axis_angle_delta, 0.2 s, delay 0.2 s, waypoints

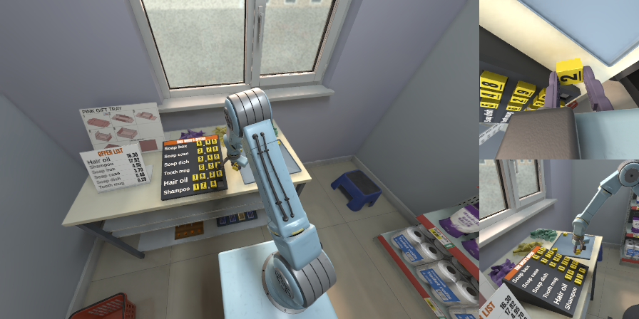R 588 81 82, 15 0 -99, -67 -73 -10, 32. Camera 18 168 732, 67 -14 -73, -21 -98 0

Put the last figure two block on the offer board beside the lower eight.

position: -2.3 3.6 0.0; rotation: 0.18 -0.15 -0.97 18.0; gripper: 0.1
